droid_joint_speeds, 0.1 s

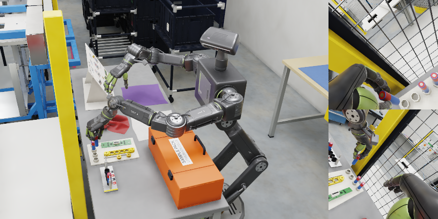R joints 81 43 -55 106 68 -78 27, 539 -131 273, 16 9 -98, 85 49 18, 96, tips 15 -12 123, 21 106 124, 4 106 125, -13 107 122, -28 104 102. L joints 86 18 -77 60 57 -70 43, 687 108 155, 0 -1 -100, -100 0 0, 11, tips 14 -34 125, 24 -61 125, 7 -59 125, -10 -42 59, -22 -40 54. Torso joints 422. Base. Camera 758 1541 1257, -23 -80 -55, -97 25 3

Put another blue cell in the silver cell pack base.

[-0.01, 0.01, 0.00, 0.01, 0.00, 0.01, 0.00, 0.00, 0.000, 0.000, 0.000, 0.000, 0.000, 0.000, 0.000, 0.000, 0.000, 0.000, 0.000, 0.000, 0.000, 0.000, 0.000, -0.06, 0.41, 0.08, 0.37, 0.03, -0.04, -0.08, 1.00, 0.000, 0.000, 0.000, 0.000, 0.000, 0.000, 0.000, 0.000, 0.000, 0.000, 0.000, 0.000, 0.000, 0.000, 0.000, 0.003, 0.000, 0.000, 0.00]
